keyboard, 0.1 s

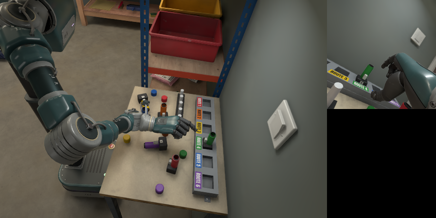R 138 668 465, 77 63 -12, 62 -78 -11, 46, tips 15 5 124, 15 89 126, 6 43 74, -9 40 66, -21 40 59. Base. Camera 786, 5 75 66, 100 -7 0

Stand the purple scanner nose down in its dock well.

> a5 r1 k3 q3
